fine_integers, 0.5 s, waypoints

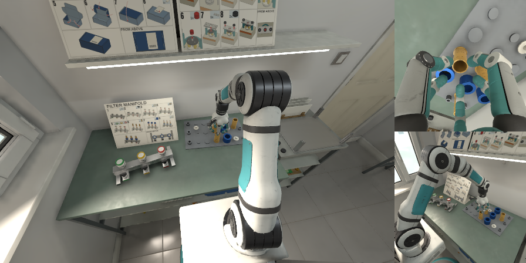R 599 -69 129, 0 0 -100, 94 -34 0, 49, tips 0 -33 147, 31 -10 146, 19 27 147, -19 26 146, -31 -10 147. Base. Camera 19 173 817, 65 -12 -75, -18 -98 0
59904,-6913,12943,-25679,-18093,51,4922,0,-3280,14660,3127,-1023,14640,1911,2680,14665,-1892,2595,14624,-3132,-1043,14686,0,0,0

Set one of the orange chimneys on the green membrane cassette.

59931,-6914,6183,-25675,-18081,-73,4932,0,-3278,14665,3167,-1013,14645,1961,2732,14674,-1884,2598,14618,-3171,-1044,14690,1,-1,0
